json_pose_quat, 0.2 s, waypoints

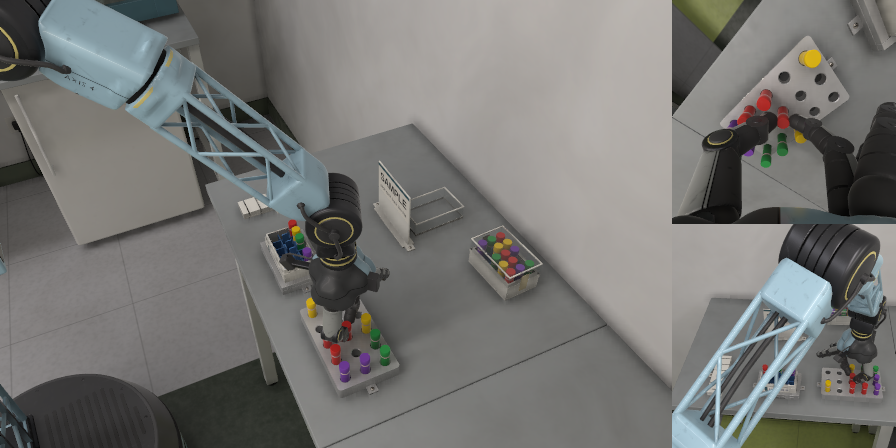R 650 -437 68, 5 3 -100, 79 61 5, 13, tips 0 -21 176, 30 120 161, 0 16 178, -30 120 161. Base. Camera 349 -1009 910, 34 65 -68, 86 -50 -5
{"arm": {"position": [0.650, -0.437, 0.068], "rotation": [0.015, 0.439, 0.898, 0.022], "gripper": 0.013, "thumb": [0.000, -0.021, 0.176], "index": [0.030, 0.120, 0.161], "middle": [0.000, 0.016, 0.178], "ring": [-0.030, 0.120, 0.161]}, "base": [0.000, 0.000, 0.000]}

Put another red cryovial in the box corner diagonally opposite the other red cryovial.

{"arm": {"position": [0.650, -0.437, 0.072], "gripper": 0.000, "thumb": [0.000, -0.013, 0.173], "index": [0.030, 0.112, 0.168], "middle": [0.000, 0.004, 0.174], "ring": [-0.030, 0.112, 0.167]}}
